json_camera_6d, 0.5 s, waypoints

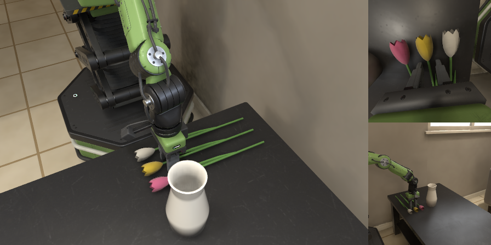R -38 95 776, 0 68 73, -45 -65 61, 32. Camera 1079, -1 -69 -73
{"arm": {"position": [-0.038, 0.095, 0.776], "rotation": [-0.891, 0.334, -0.307, -0.453, -0.649, 0.611], "gripper": 0.032}}

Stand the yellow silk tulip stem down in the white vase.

{"arm": {"position": [-0.037, 0.096, 0.776], "rotation": [-0.891, 0.334, -0.307, -0.453, -0.648, 0.612], "gripper": 0.003}}
